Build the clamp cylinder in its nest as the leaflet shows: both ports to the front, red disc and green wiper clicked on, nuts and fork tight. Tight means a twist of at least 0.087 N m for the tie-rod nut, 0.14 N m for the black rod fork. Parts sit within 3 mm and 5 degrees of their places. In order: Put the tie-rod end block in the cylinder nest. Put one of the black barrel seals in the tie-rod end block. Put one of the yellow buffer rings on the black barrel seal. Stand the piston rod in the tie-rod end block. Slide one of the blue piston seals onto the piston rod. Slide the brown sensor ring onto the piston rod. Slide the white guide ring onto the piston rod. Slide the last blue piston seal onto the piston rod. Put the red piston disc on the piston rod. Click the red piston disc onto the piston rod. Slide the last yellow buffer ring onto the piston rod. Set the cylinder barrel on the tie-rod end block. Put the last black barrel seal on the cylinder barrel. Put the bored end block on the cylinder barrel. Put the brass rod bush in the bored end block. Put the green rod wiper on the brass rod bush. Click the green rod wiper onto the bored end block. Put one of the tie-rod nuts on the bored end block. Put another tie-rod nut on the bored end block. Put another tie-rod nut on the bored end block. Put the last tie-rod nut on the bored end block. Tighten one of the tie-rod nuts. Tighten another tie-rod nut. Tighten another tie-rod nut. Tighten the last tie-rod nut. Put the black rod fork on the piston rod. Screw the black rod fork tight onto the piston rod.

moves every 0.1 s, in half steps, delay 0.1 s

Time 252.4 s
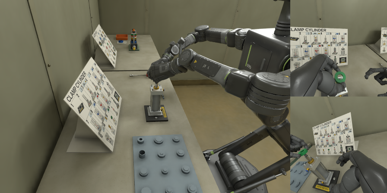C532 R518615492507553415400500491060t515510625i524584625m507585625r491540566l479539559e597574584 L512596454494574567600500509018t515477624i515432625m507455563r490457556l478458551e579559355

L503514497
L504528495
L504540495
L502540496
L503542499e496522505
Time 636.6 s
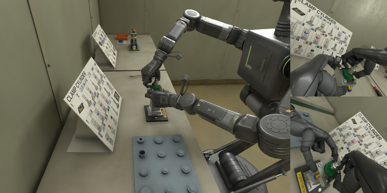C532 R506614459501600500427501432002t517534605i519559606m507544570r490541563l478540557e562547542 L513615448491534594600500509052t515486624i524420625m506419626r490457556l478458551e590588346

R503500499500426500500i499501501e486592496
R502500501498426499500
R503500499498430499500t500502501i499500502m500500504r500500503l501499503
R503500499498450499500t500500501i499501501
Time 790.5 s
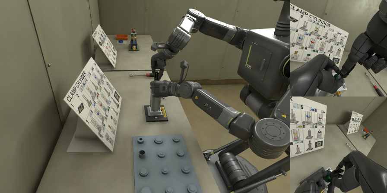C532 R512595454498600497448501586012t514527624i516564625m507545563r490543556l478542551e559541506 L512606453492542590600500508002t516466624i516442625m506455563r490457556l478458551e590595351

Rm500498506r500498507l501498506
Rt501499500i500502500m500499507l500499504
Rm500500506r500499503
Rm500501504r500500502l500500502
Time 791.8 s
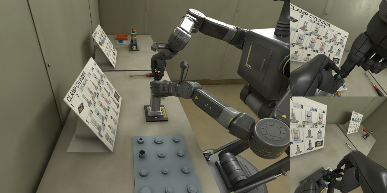C532 R512595454498600497448501586019t515523624i515571625m507543574r490540566l478539560e559541506 L512606453492542590600500508002t516466624i516442625m506455563r490457556l478458551e590595351

R503498503500498500500
R503498503502468501500
R501498503501428503500
R500498504501404503500e506486587
R502498505501396503500
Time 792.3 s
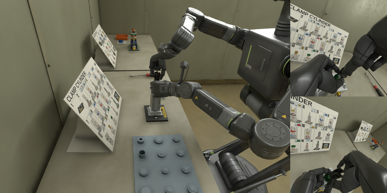C532 R512595454498600497424500565019t515523624i515571625m507543574r490540566l478539560e559540511 L512606453492542590600500508002t516466624i516442625m506455563r490457556l478458551e590595351

R503498503501396503500
R502496501501394503500e514514595
R502498501501394503500
R502498501500394504500
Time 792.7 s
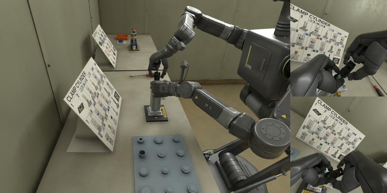C532 R512595454498600498400498497019t515523624i515571625m507543574r490540566l478539560e561540530 L512606453492542590600500509002t516466624i516442625m506455563r490457556l478458551e590595350

R502498501500400504500
R502498501501404503500e508534547
R502498501501408503500
R500496500499412502500
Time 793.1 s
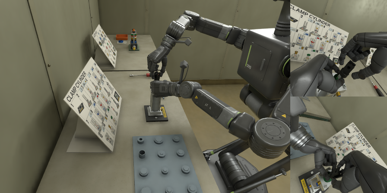C532 R512595454498600499425497433019t515523624i515571625m507543574r490540566l478539560e563547543 L512606453492542590600500509002t516466624i516442625m506455563r490457556l478458551e590595350

R500500500500414500500 Lt505467484
R499498502501410503500
R502498501501404503500
R504498500501400503500
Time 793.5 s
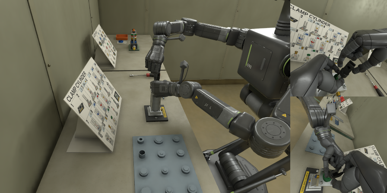C532 R512595454498600498478497403019t515523624i515571625m507543574r490540566l478539560e561555543 L512606453492542590600500509002t515466624i516442625m506455563r490457556l478458551e590594351

R503498499503396503500
R503498499503394503500
R504498500503400503500
R504498500501430503500
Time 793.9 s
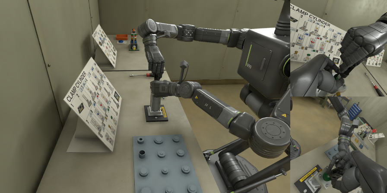C532 R512595454498600497547498412019t515523624i515571625m507543574r490540566l478539560e556561527 L512606453492542590600500509002t515466624i516442625m506455563r490457556l478458551e590594351

R504496500502470501500
hold
Rt500501500i500498500
Rt500504500i500495500
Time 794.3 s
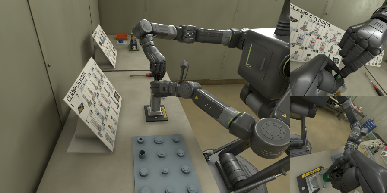C532 R512595454498600497566499425019t515523624i515571625m507543574r490540566l478539560e555560515 L512606453492542590600500508002t515466624i516442625m506455563r490457556l478458551e590595351

Ri500495500
Rt500504500i500495500
Rt500503500i500495500
Rt500503500i500495500
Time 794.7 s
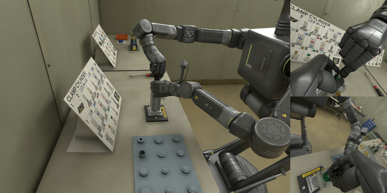C532 R512595454498600497565499424012t515527624i515565626m507543574r490540566l478539560e555560515 L512606453492542590600500509002t515466624i516442625m506455563r490457556l478458551e590595351

Rt500503500i501494500
Rt500503501i500499500
Rt500503500
Rt500502500i501495499
Rt500505498i501490497m500500498r500501498l500501498
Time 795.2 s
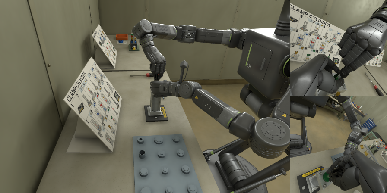C532 R512595454498600497565499424008t515530625i515563626m507543574r490540566l478539560e555560515 L512606453492542590600500509002t515466624i516442625m506455563r490457556l478458551e590595351

Rt501509497i502485496m500500497r500500497l501500497
Rt501510497m500500497l501501497
Rt501511497m500500497r500500497l501501497
R501498503m500500497r500500497
Rm500500497l500500498
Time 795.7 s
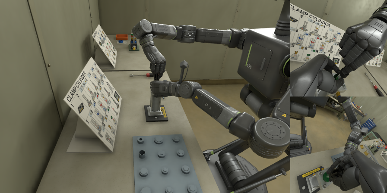C532 R512595454498600497565499424007t515530624i515560626m507544570r490540562l479540556e555560515 L512606453492542590600500509002t515466624i516442625m506455563r490457556l478458551e590595351

Rm500500497r500500497l500500498
hold
R503498503499504502500m500500497r500501497l500501498
R501498503500536500500e505504550
R501498503498576499500m500500497r500501498l500501498
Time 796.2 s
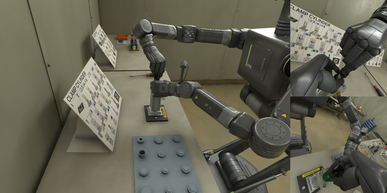C532 R512595454498600497565499424007t515530624i515560626m507544567r490540559l479540554e555560515 L512606453492542590600500509002t515466624i516442625m506455563r490457556l478458551e590595351

R502498505498600499500
R502498505496606498500e525492604
R503498503494604498500m500501498r499501499l500501499
R504498502494600498500
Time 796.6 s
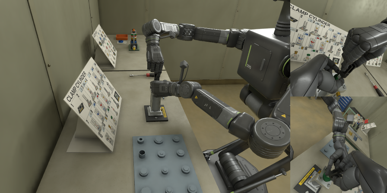C532 R512595454497600499511499401007t515530624i515560626m507544564r490541557l478541552e558560535 L512606453492542590600500508002t515465624i516442625m506455563r490457556l478458551e590595351

R504498502496596498500
R502498501497592497500r500501499e517448522
R504498502496588498500
R504498502498588499500e500474489 Le500500500
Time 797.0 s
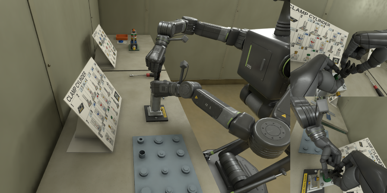C532 R512595454498600498446497416007t515530624i515560626m507545562r490542556l478542551e562552545 L512606453492542590600500508002t515466624i516442625m506455563r490457556l478458551e590595351

R504498500498592499500
R503498499497600497500
R503498499497604497500
R503498499497606497500
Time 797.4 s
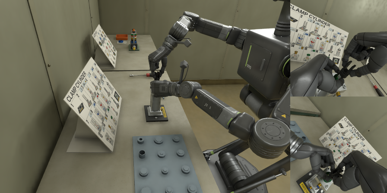C532 R512595455498600497407497464007t514530624i515560626m507545562r490543556l478542551e562547540 L512606453492542590600500508002t515466624i516442625m506455563r490457556l478458551e590595351

R503498499499606497500e484474406
R504498500499606497500e489468398
R504498500499606497500
R504498500499606497500
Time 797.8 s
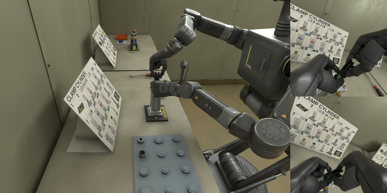C532 R512595455498600497407499536007t514530624i516560626m507545562r490543556l478542551e559542523 L512606453492542590600500508002t515466624i516442625m506455563r490457556l478458551e590595351

R504498500500598496500t502509498i501491497e502492403
R504498500499564497500t501503499i500497499
Rt501500500i500501500
R504498502498506499500t501499500i500501500
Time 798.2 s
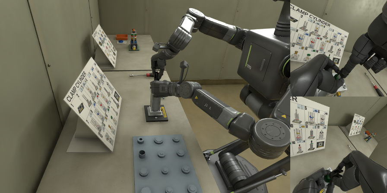C532 R512595454497600498446500584008t513530624i515560626m507545562r490543556l478542551e559540506 L512606453492542590600500508002t515466624i516442625m506455563r490457556l478458551e590595351

Rt501498500i500502500
Rt501497500i500502500
Rt500494500i499507500m500500502r500499501l500499501
Rt501494500i500509499r500497503l500500503
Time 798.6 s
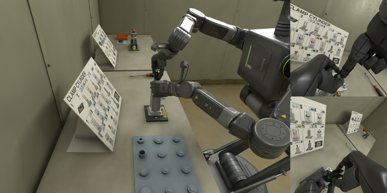C532 R512595454497600497449501586012t514527624i515563626m507545562r490543556l478542551e559540506 L512606453492542590600500508002t515466624i516442625m506455563r490457556l478458551e590595351

Rt501497500m500500505r500498506l500499504
Ri500503499m499498508l501498506
Ri500501500m499498508l501498503
Rm499500506r500500502l500499502
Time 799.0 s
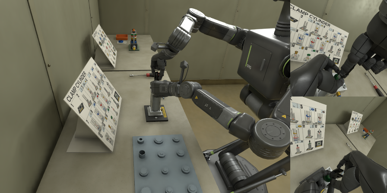C532 R512595454498600497449501586020t515522624i515571625m507544567r490540561l478541555e559540506 L512606453492542590600500509002t515466624i516442625m506455563r490457556l478458551e590595351

Rm500500502r500500502l500500502
Ri500499500m500501502r500500502
Rr500500502
Rr500500502
Rr500500502l501499501
